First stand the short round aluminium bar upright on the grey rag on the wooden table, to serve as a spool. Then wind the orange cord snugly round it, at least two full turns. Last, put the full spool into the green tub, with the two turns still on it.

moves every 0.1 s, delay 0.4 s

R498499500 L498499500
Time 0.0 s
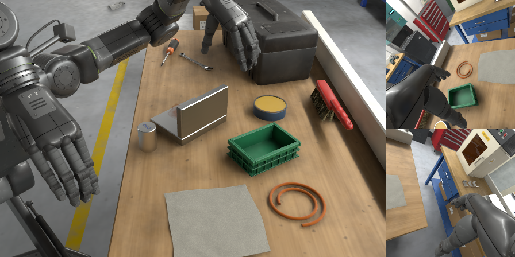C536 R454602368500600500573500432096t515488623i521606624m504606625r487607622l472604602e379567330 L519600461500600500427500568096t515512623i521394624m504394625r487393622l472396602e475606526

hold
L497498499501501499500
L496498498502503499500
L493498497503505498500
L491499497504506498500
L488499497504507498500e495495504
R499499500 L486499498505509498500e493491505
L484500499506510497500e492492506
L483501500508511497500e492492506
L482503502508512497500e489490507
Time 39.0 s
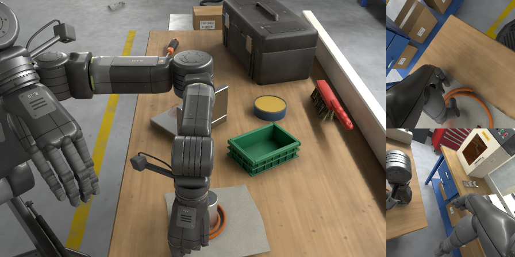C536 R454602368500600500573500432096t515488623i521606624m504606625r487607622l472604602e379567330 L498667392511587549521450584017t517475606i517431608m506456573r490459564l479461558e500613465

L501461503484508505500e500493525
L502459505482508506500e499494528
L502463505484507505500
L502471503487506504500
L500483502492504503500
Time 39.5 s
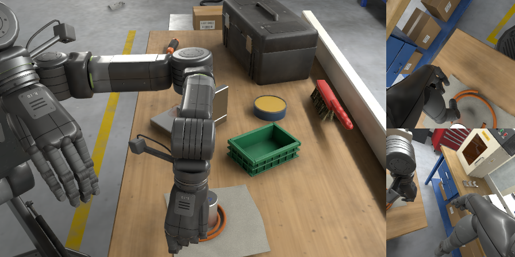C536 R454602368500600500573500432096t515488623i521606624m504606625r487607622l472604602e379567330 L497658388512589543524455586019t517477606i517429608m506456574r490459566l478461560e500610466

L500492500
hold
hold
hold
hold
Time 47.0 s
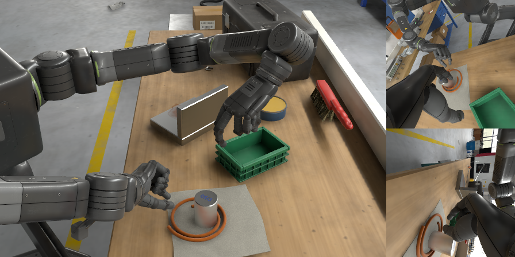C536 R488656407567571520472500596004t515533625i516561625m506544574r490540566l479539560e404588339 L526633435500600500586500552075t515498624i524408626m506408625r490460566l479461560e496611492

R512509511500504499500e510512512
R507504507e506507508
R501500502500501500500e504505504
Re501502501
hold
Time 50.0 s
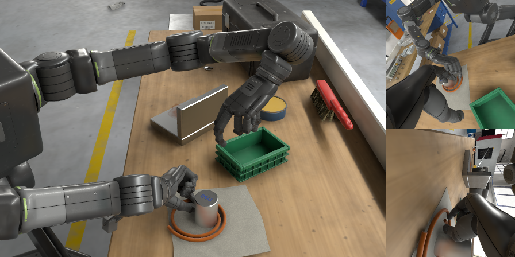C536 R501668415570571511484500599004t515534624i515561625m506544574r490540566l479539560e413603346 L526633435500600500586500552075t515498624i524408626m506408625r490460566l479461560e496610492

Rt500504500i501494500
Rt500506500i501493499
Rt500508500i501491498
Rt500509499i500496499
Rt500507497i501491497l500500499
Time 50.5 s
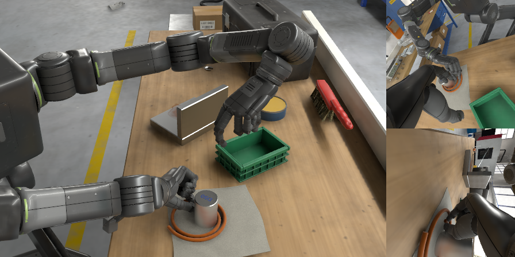C536 R501668415570571511484500599000t515537625i516557626m506544574r490540566l479539560e413603346 L526633435500600500586500552075t515498624i524408626m506408625r490460566l479461560e496610492

Rt501513496i503484495m500500498r500500498l500500498
Rt502517494i504479493m500500497r500500497l501500497
Rm500500497
Rm500500497r500500497l501501497
Rt502512496m500500497r500500497
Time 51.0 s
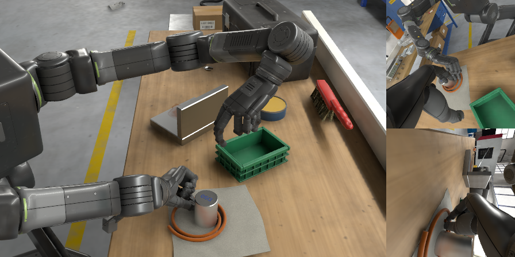C536 R501668415570571511484500599000t515539626i516557627m506544574r490540566l479539560e413603346 L526633435500600500586500552075t515498624i524408626m506408625r490460566l479461560e496610492

Ri496493496m500500497r500500497l500500498
Rm500500497r500500497l500500498
Rm500500497r500500497l500500498
Ri500492496m500500497l500501498
Ri501492497m500500497r500501498l500501498
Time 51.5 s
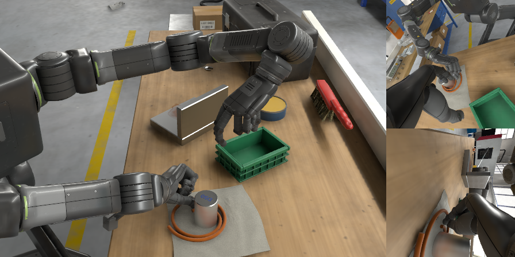C536 R502667416570571511484500599000t512548623i523544623m506544570r490540562l479540555e414603347 L526633435500600500585500552075t515498624i524408626m506408625r490460566l479461560e496610492

Rm500500497l500501498
Rm500500497r499501498
Rm500500497r499501499l500501499
Rr499501499
Rm500500498r500502499
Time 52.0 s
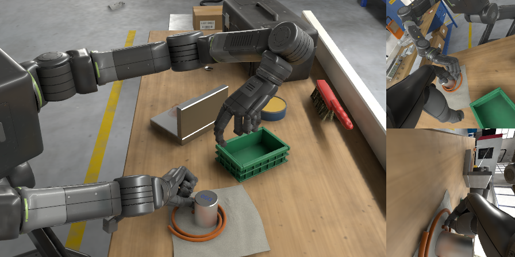C536 R501668415570571511484500599000t507548623i518545623m506545567r491541558l479541552e413603347 L526633435500600500586500552075t515498624i524408626m506408625r490460566l479461560e496610492

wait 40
R499498501t508508498i501493497
R498495501t508500500i500501500m500500502r500498502l501499502
R499493501t508489501i498512502m500498506r500498506l500499503e500501500
R499492501t508485501i498516502m500498509l500499505e500501500
R499493501m500499508r500499504l500499504e500502500
R498493501i498514501m500500505r500500502e500501500
R498495501i499506500r500500502l500500502
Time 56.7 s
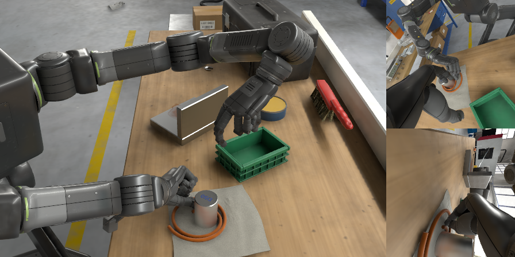C536 R501668415569571511484500599000t507547623i518545623m506546564r490542556l478542551e414603347 L526633435500600500586500552075t515498624i524408626m506408625r490460566l479461560e496610492

Rr500500502l500500502
R499498500r500500502
Rr500500502
Rr500500502l501500501
R496499498t500502500i500497500l501499501
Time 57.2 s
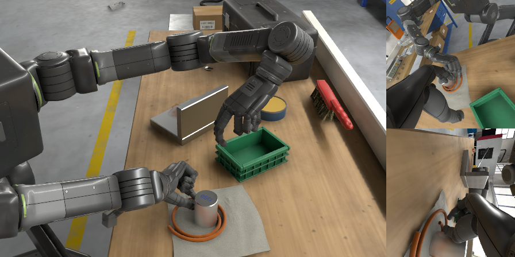C536 R501665416570571511484500599006t515532624i516561626m506544574r490541563l478540557e413603346 L526633435500600500586500552075t515498624i524408626m506408625r490460566l479461560e496609492

R492499494500499500500t500506498i501493498m500500498r500500499l501499500
R489500491500498500500t500501500i500498500m500499500r500499500l500499501e494507488
R488501490500497499500i500502500
R489504492m500500501r500500501
R494505496500499500500
R499506500e502513500
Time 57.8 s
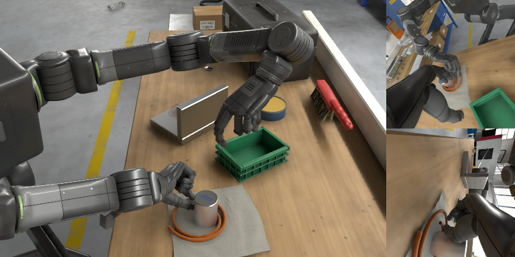C536 R500665414569571512483500599001t515535623i516557625m506544573r490540565l479539559e412602345 L526633435500600500586500552075t515498624i524408626m506408625r490460566l479461560e496609492

R503505503
R505502504
R505499505e505509507
R505499505
R505499505
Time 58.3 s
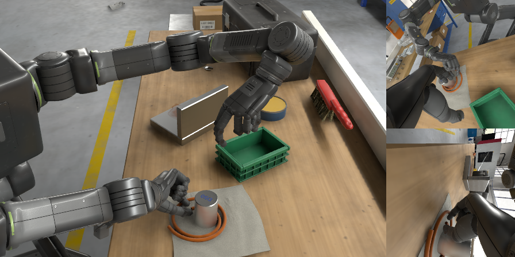C536 R497668412569571513481500598004t515533624i516560625m506544574r490540566l478539560e410606340 L526633435500600500586500552075t515498624i524408626m506408625r490460566l479461560e496610492

R504500504e505509506
R502500502e503510503
hold
Ri499501501
hold
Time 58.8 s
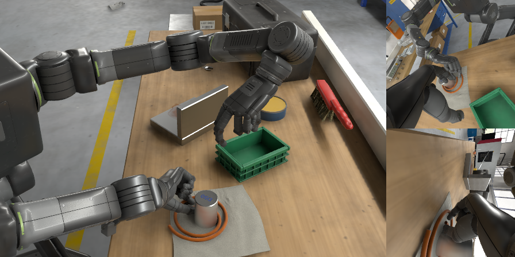C536 R500668414569571513481500598004t515533624i516560625m506544574r490540566l478539560e412610343 L526633435500600500586500552075t515498624i524408626m506408625r490460566l479461560e496609492

Rt500503500i500498500l500500499
Rt500508498i501493498m500500497r500500497l501501498
Rt500499500i500501500m500499500r499500500l501500500
R500499500m500500501r500500501
R501498500i500504500r500500501l500500501e501505502
R501498501e502507503
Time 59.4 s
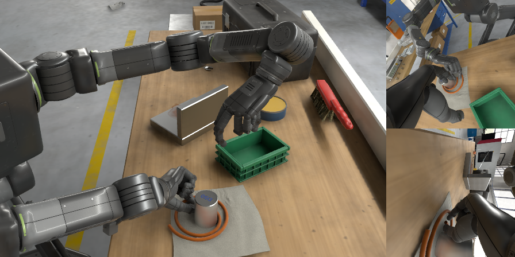C536 R501668415569571513481500598002t515534624i516559625m506544574r490540566l478539559e412612343 L526633435500600500586500552075t515498624i524408626m506408625r490460566l479461560e496610492

R501498502e502508503
R500499501i499501501e501507502
R499500500t499499501e501508501
Ri500499500e501505501
R499500500
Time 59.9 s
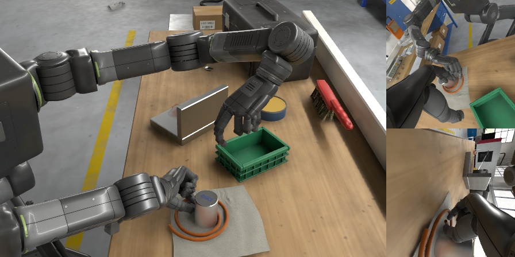C536 R502668415569571513481500598004t515533624i516561625m506544575r490540566l479539560e412614343 L526633435500600500586500552075t515498624i524408626m506408625r490460566l479461560e496609492

hold
hold
hold
hold
hold
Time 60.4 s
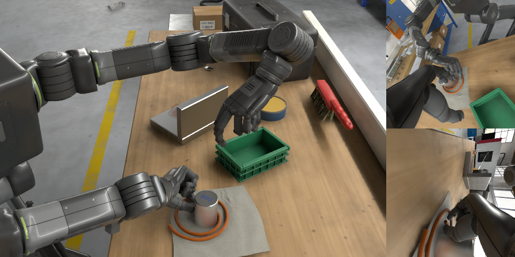C536 R502668415569571513481500598004t515533625i516561625m506544575r490540566l479539560e412616343 L526633435500600500586500552075t515498624i524408626m506408625r490460566l479461560e496610492

hold
hold
Rt501499499
Rt501501499
Rt500505500i500496501
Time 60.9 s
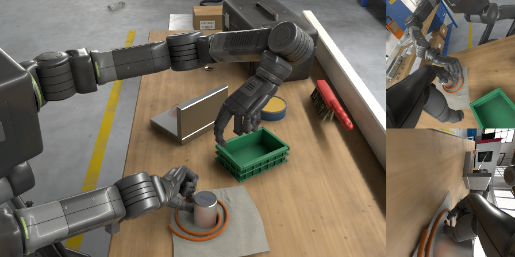C536 R502668415569571513481500598004t515533625i516561625m506544575r490540566l479539560e412616343 L526633435500600500586500552075t515498624i524408626m506408625r490460566l479461560e496610492

Rt500503500i500496500
Rt500504500i501495500
Rt500504500i501492499
R499500499
Rt500505500i501492499
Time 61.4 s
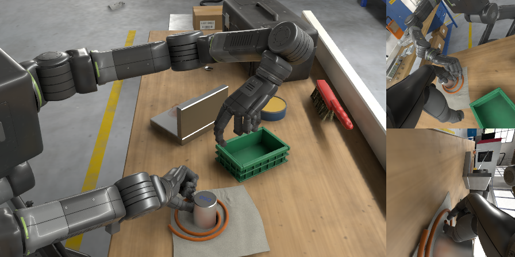C536 R502668415569571513481500598001t515535624i516559626m506544575r490540566l479539560e412616343 L526633435500600500586500552075t515498624i524408626m506408625r490460566l479461560e496610492

Rt500507499i501497499
Rt500508499
Rt500507499i501494499
Rt501509497i502488497m500500498r500500499l500500499
Rt501512495i503483495m500500497r500500497l500500497
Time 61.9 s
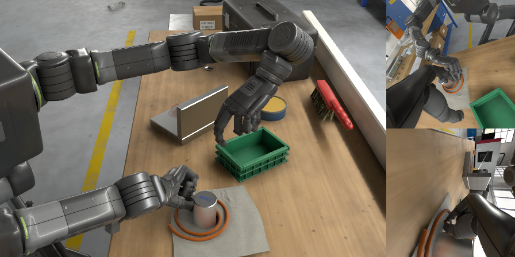C536 R502668415569571514481500598000t515537625i516556627m506544575r490540566l479539560e412616343 L526633435500600500586500552075t515498624i524408626m506408625r490460566l479461560e496610492

Rt501515494i503482494m500500497l501500497
Rm500500497r500500497
Rm500500497r500500497l501501498
Ri503483494m500500497l501500498
Rm500500497r500500497l500500498
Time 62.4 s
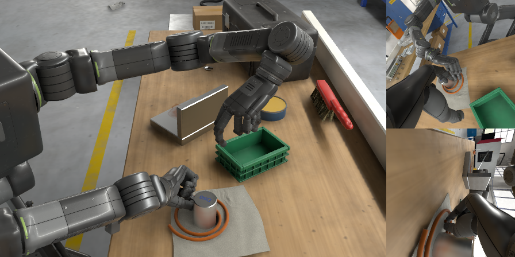C536 R502668415569571513481500598000t515538625i516555627m506544573r490540564l479539558e412616343 L526633435500600500586500552075t515498624i524408626m506408625r490460566l479461560e496610492

Rm500500497r500500497l500500498
R499500500m500500497l500500498 L498499499500501500500t500502500i500498500m500499500
R498495501m500500497r500501497l500501498 L497499497500505499500
R497489502m500500497l500501498e500497500 L494500495500510499500m500499500e502497494
R496482503e499496499 L491501492500516499500e501488492
R494478502500499499500m500501498r499501499l500501499e498498497 L488502490500522498500e501480489
